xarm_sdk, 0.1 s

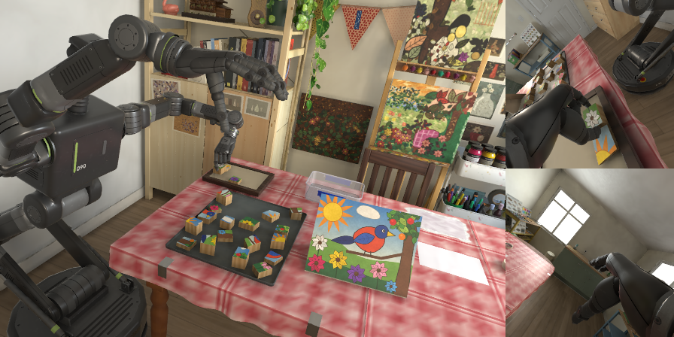R 749 -243 551, 63 8 -77, 76 15 63, 96, tips 15 -12 123, 21 106 124, 4 106 125, -13 107 122, -28 104 102. L 334 508 52, 0 0 -100, -8 100 0, 26, tips 15 -19 124, 15 -74 125, 7 -45 63, -11 -43 56, -22 -42 51. Base. Camera 961 -781 702, -31 86 -41, 91 39 12
right.set_servo_cartesian([749.5, -243.3, 550.9, 140.6, 2.2, 99.6])
right.set_gripper_position(850)
right.move_thumb(15.0, -12.1, 123.0)
right.move_index(21.1, 105.7, 124.2)
right.move_middle(4.0, 106.4, 125.3)
right.move_ring(-12.5, 106.7, 121.6)
right.move_little(-28.2, 104.4, 102.2)
left.set_servo_cartesian([333.6, 507.7, 52.3, -179.8, 0.1, -175.5])
left.set_gripper_position(226)
left.move_thumb(15.1, -18.6, 124.3)
left.move_index(14.6, -73.6, 125.4)
left.move_middle(6.5, -44.7, 62.7)
left.move_ring(-10.5, -42.5, 55.8)
left.move_little(-22.1, -42.1, 50.8)
base.move(0.0, 0.0, 0.0)

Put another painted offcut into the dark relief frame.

right.set_servo_cartesian([749.6, -243.3, 550.7, 140.6, 2.2, 99.6])
right.move_thumb(14.9, -12.0, 123.1)
right.move_index(21.1, 105.6, 124.3)
right.move_middle(3.9, 106.3, 125.3)
right.move_ring(-12.6, 106.7, 121.6)
right.move_little(-28.2, 104.3, 102.2)
left.set_servo_cartesian([334.0, 507.7, 48.9, -179.8, 0.1, -175.4])
left.set_gripper_position(92)
left.move_thumb(16.2, -37.2, 120.4)
left.move_index(16.9, -55.2, 121.0)
left.move_middle(6.5, -44.3, 63.0)
left.move_ring(-10.7, -42.8, 55.5)
left.move_little(-21.7, -42.0, 50.7)
base.move(0.2, 0.2, 0.0)
